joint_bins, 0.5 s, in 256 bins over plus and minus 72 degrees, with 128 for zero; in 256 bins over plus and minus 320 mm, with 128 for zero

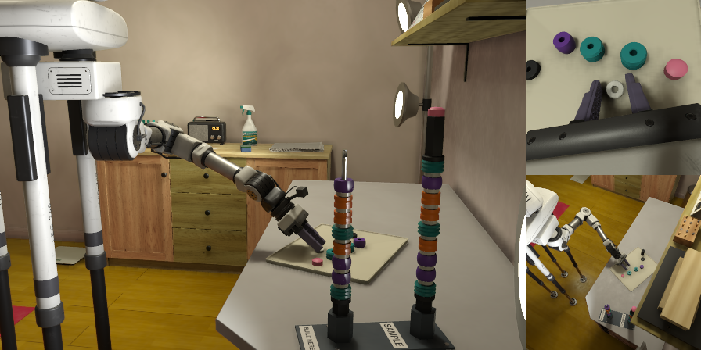R joints -86 85 113 121 139 31 -43, 740 117 30, 71 -22 -67, -29 -96 1, 35. Torso joints 671. Base. Camera 583 -1172 499, 0 98 -21, 100 -1 -1

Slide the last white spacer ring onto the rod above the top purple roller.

128 127 129 127 129 128 128 0 128 128 128 128
